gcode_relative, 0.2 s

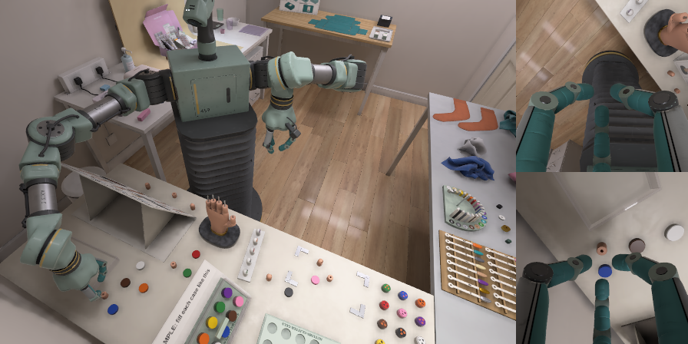R 579 -476 84, 0 0 -100, 20 98 0, 28, tips 0 -22 146, 19 11 146, -19 11 147. L 425 109 322, 0 0 -100, 55 -83 0, 23, tips 0 20 146, 17 -10 146, -17 -10 146. Base. Camera 956 -174 844, -62 27 -73, 35 94 6

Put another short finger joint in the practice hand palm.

T1 G91 G1 X0.1 Y-0.3 Z-3.0
T2 G91 G1 X0.0 Y0.0 Z0.0 A0.0 B0.0 C0.0 S22.6
